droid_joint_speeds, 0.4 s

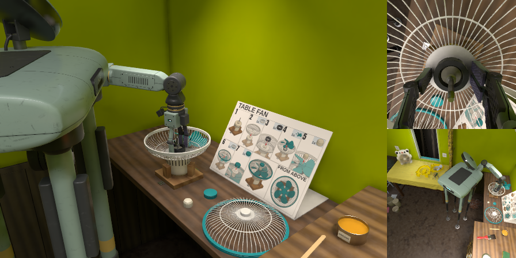R joints -1 113 86 113 68 84 -162, 458 -377 132, 0 0 -100, 78 -63 0, 68. Torso joints 618. Base. Camera -662 -309 664, 92 -11 -38, -12 -99 -2

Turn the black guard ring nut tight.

[0.00, -0.02, -0.02, 0.01, 0.01, 0.02, 0.14, 0.80, 0.000, 0.000, 0.000, 0.000]
